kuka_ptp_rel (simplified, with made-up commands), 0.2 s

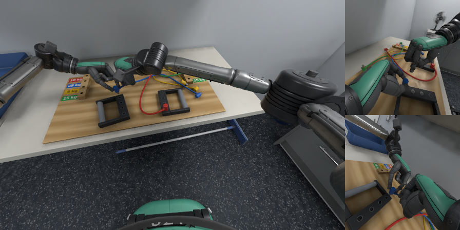R joints 82 18 -81 88 -129 41 -144, 561 153 104, 17 31 -94, 67 66 34, 0, tips 21 44 81, 18 48 125, 6 43 75, -10 40 66, -22 39 60. L joints 69 43 -56 57 124 -78 -27, 569 199 85, -44 -56 -70, -73 68 -8, 6, tips 15 -31 125, 16 -60 126, 7 -44 66, -10 -42 59, -22 -41 53. Torso joints 241. Base. Camera 135 -5 436, 61 -5 -79, -7 -100 1

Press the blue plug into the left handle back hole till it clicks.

L: PTP_REL {A1 -0.39, A2 0.00, A3 0.17, A4 0.13, A5 0.20, A6 0.16, A7 -0.12}
L: GRIP(0.0)
